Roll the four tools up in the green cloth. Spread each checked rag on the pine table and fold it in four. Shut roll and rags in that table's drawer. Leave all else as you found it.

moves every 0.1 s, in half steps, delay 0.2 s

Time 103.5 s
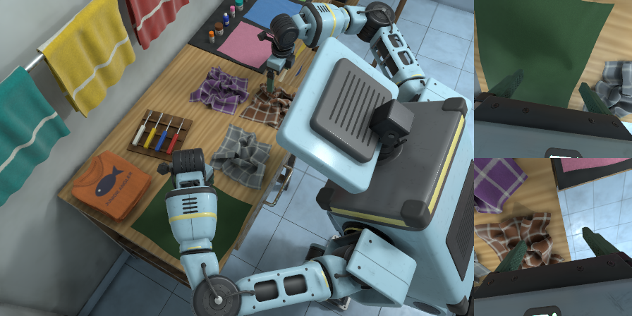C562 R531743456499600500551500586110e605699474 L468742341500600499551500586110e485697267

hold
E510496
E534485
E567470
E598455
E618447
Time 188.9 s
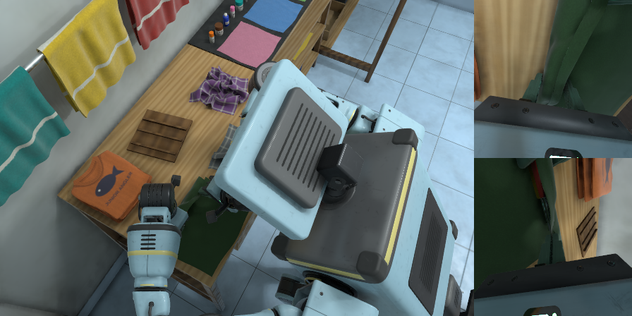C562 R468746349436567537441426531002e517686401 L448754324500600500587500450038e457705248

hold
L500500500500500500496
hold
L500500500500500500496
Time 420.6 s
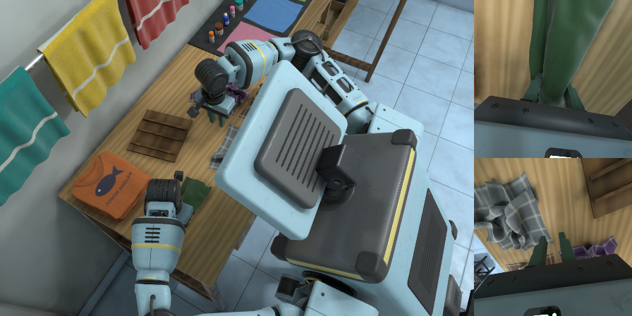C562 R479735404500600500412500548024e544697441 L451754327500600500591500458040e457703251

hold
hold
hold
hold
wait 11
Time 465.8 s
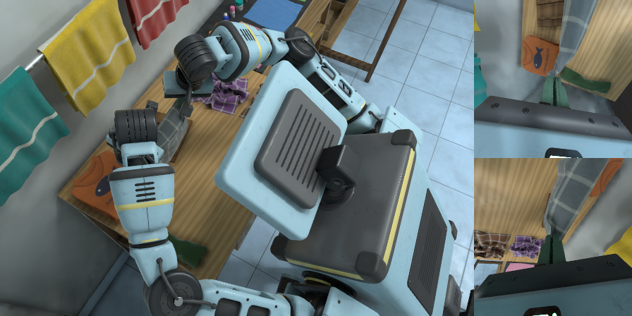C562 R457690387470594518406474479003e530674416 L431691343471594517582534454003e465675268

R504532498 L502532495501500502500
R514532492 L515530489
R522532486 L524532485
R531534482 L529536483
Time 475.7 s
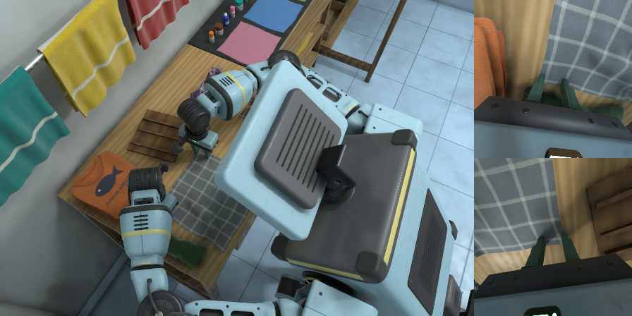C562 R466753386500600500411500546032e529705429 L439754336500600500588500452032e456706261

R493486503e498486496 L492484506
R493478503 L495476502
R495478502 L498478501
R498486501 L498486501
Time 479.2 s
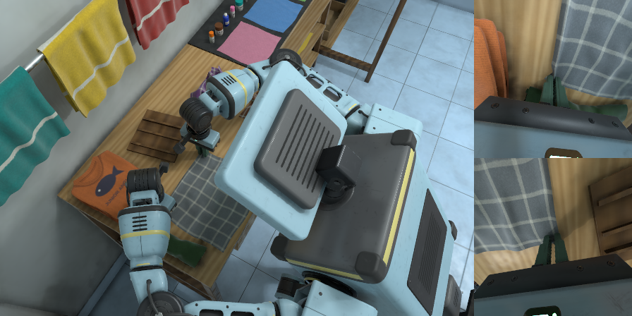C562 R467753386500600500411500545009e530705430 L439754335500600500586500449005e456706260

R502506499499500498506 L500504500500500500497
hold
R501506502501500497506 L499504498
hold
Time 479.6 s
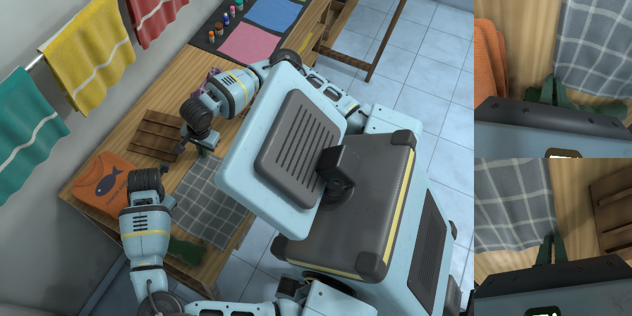C562 R467753386499600500410500545007e530705430 L439754335500600500586500449002e456706260

R500504500500500500500
L499502498497498499506
hold
R501502502502500499506 L500502500500500500500
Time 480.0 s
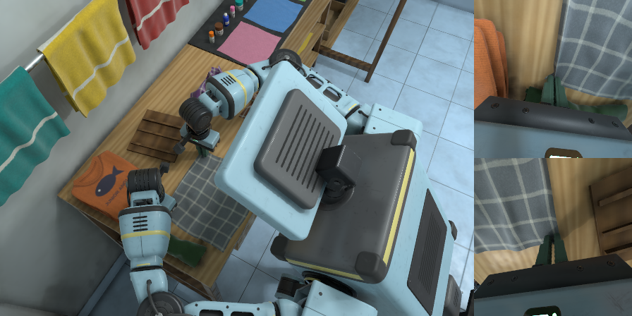C562 R467753386499600500410499544007e530705430 L439754335500600500586500449002e456706260

hold
R500504500499500498506
hold
L499502498
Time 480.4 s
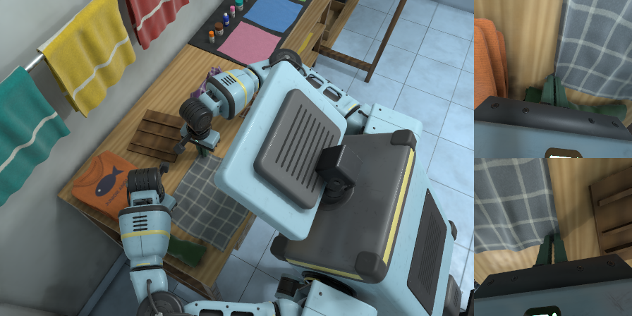C562 R467753386500600500410500544007e530705430 L439754335500600500586500449002e456706260

hold
hold
R504484498503502501500 L503482497501500502500
R505464498503502503500e504474500 L506462495502500504500e503472492
R510454493502502504506e507466501 L510452493502500504500
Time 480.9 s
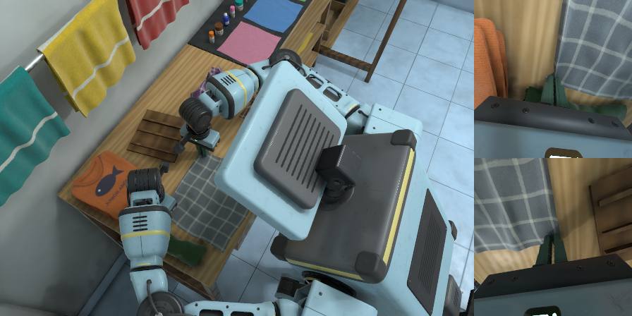C562 R467752386500600500410500545006e530704430 L439754334500600500586500449002e456705259

R517456488502502504506e507470501 L516456491502500504500
R522462486502502504506e509482505 L523462488502500504500
R528462483502500504500e512482508 L528462483502500504500
R533466481503500503500 L533466481502500504500
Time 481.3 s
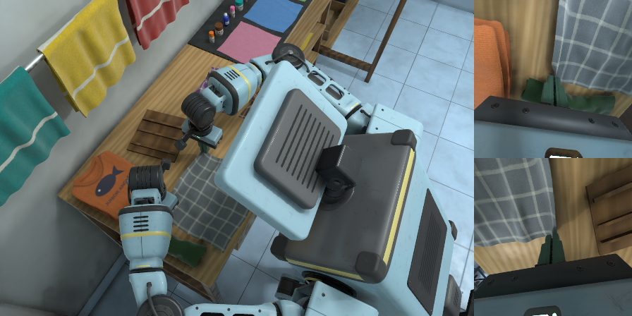C562 R471742383496600502411496546002e532698431 L443743332496600502586504449002e457699256

R536470477503502503500 L537470479502500504500
R539476474502502504500 L540476476503500503500
R542480472502502504500 L541480475503500503500
R544486472502502504500 L545486473502500504500
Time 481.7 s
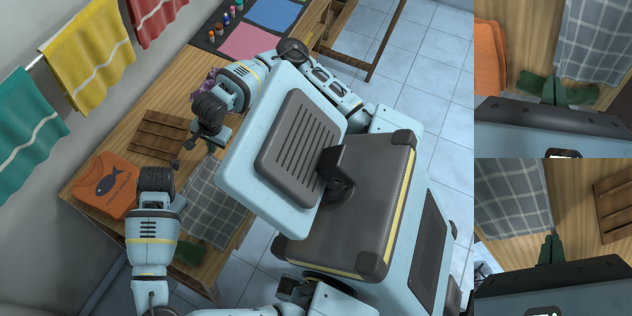C562 R478736379494600504412493547002e534694432 L450737328494600503586507449002e458696250

R546490471502502504500 L547492473502500504500
R547496473502502504500e507486501 L547498473
R546504471502500504500e508486503 L545502473501500502500
R546510471502500504500 L545508473502500504500
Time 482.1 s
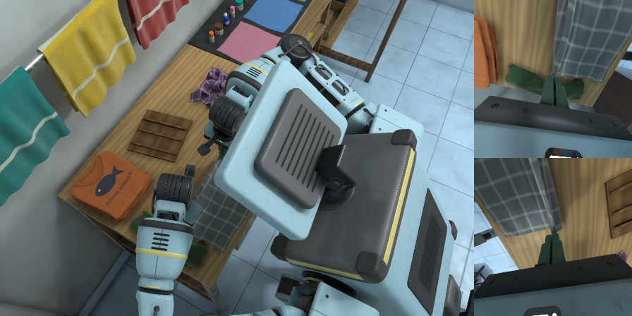C562 R489733372490599506413488548002e536691433 L461735322491599506586511450002e459696244

R544514472502502504500 L543514474502500504500
R541520475502502504500 L540522476502500504500e506500473
R538524477 L537526479503500503500
R534530478502502504500 L533528481502500504500
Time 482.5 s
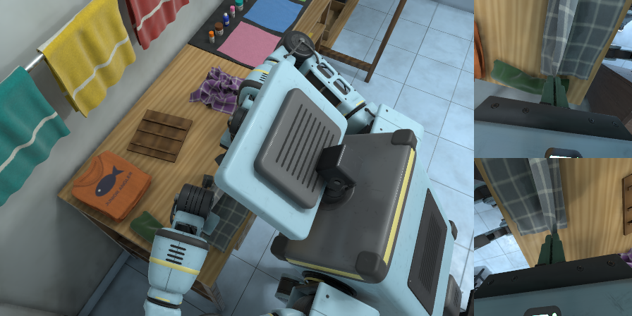C562 R499736366487599507414485548002e536691433 L470738316487599507585515450002e460696238

R529534481503502503500 L529532483502500504500
R524538485503502503500e490504493 L524538485502500504500
R518538487502502504500 L518540487
R514542492502500504500 L512542492503500503500
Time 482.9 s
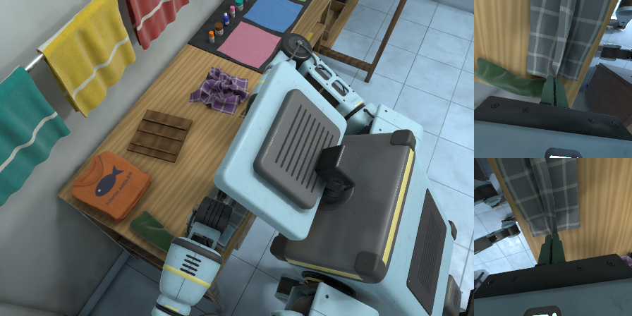C562 R505743362485598509415482549002e534692431 L476743312484598509585518450002e461698235

R509540496502500504500 L507540497503500503500
R504526498 L504526498
L502508499501500502500
hold
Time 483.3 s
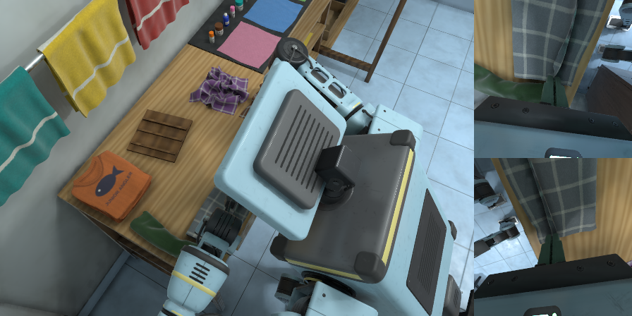C562 R507751361482598511416479549002e532695430 L479752311483598510584520450002e460703234

hold
hold
R505502498499500498512 L504500498499500498512
R509504496498500496524 L508502494497500497524
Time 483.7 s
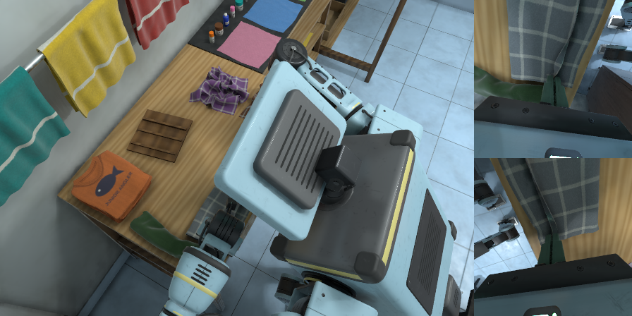C562 R507751361482598510416479549002e532695430 L479752311482598511584521451002e460703234

R512504492498500495500 L512502492496500495500
R512500492498500495505 L512500492498500495503
R512494492495500494500 L510496493497500493500
R510488493493500490500 L511490495493500490500
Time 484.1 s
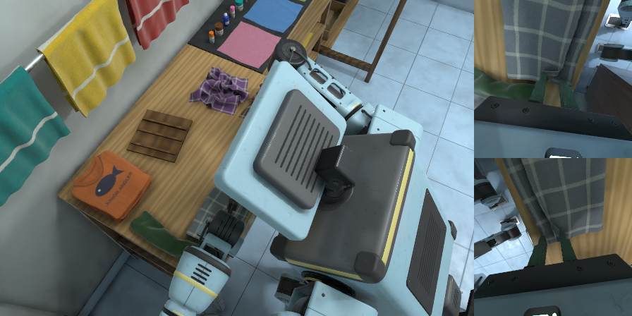C562 R510752359485598509415482550028e532696430 L481753309485598509585517450028e460703234

R507482497494500487500 L507482497492500488500
R504476500494500487503 L505474498492498488503
R503464507493500490500 L503466503495490489500e501474508
R505456515494500492500 L503460512496482491500
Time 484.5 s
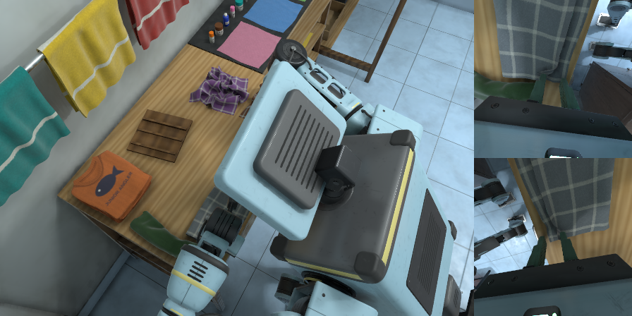C562 R512748358493600504414492550031e533696431 L483749308493600503586507450031e460701235

R504456524495500494500 L504462520497478493500
R504462533497500493500 L504470524497478493500
R501470541498500495500 L504482529498472495500
R499480547 L506494532499466498503
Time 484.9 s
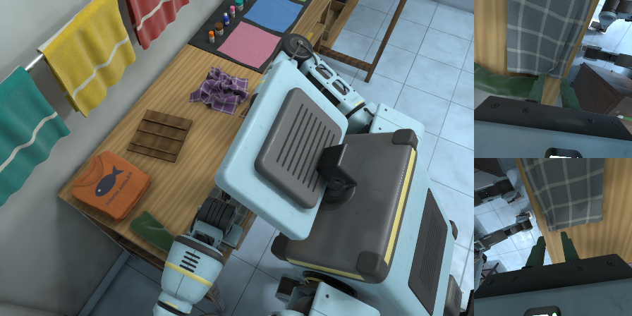C562 R512739364499600500414499550031e538693436 L484741312499600500593501464031e460695240

R498486554 L508500538500464500500
R495488562 L512502543500464500500
R492488569 L516502550500464500500
R491488574e551506532 L515502554500464500500e499482553
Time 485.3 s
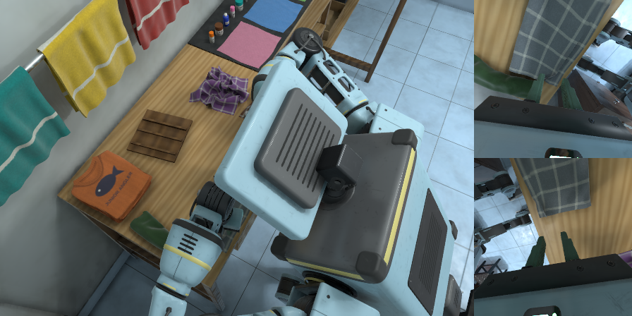C562 R512735375500600500414500550031e547694442 L486740320500600500599500490034e459693249

R491490578e552506527 L516504556502464499500
R489490584e554510528 L519502557502464499500
R487490584 L520502559500464500500
R490492585 L520504559500464500500
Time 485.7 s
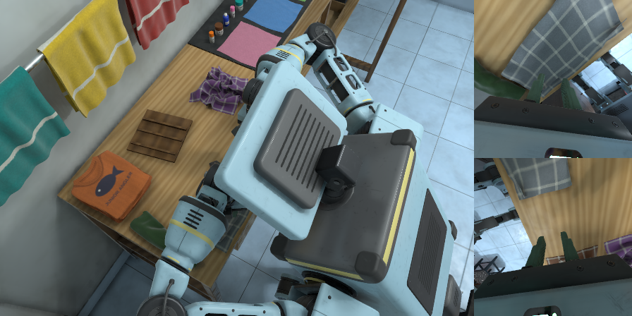C562 R510732392500600499414500550031e559696449 L489741333500600500598500518034e459689262

R489492584 L520504559502464499500
R488494582 L521504556502464499500
R487494578 L519504553500464500500
R489494573 L518502551500464500500
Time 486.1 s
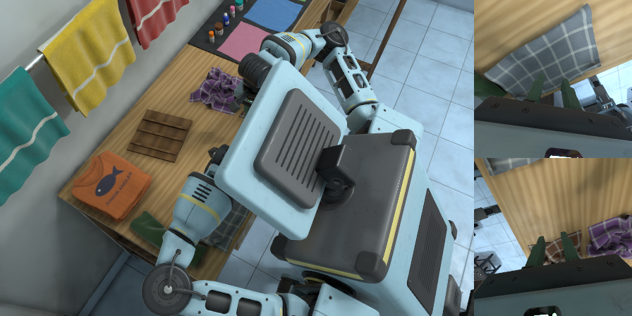C562 R507731411500600499414500550031e568699453 L494742346500600500590500544034e462688276

R490496566e521498502 L517502547500464500500e518486545
R490496561 L516502541500464500500
R491496550 L513502534502464499500
R494498540 L510502528503464501503
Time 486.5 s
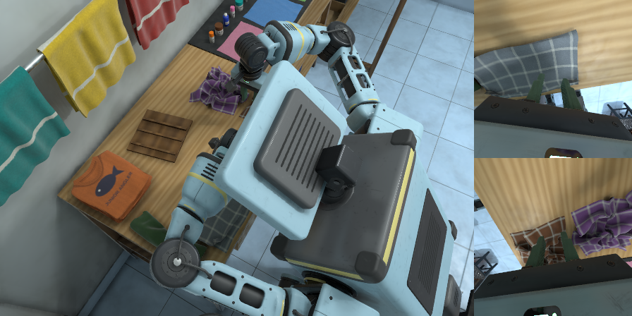C562 R505730424500600499414500550031e572700454 L497742355500600499576500565034e466685286

R495498528 L507502521501464502500
R497498519 L504500514500466500500
L501500506500480500500
R498500501 L500500500500494500500
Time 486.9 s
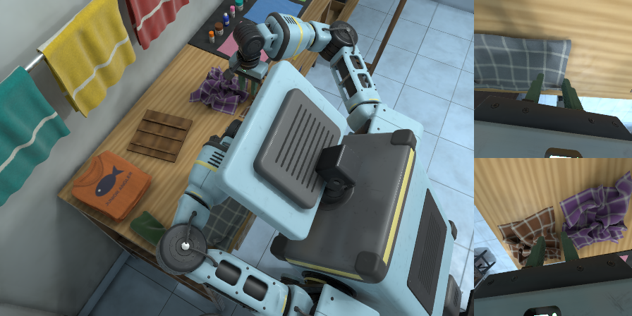C562 R504729433500600500414500550031e573700454 L499743361500600500556500583037e468684291

hold
hold
L503510501500500500496
L505522502
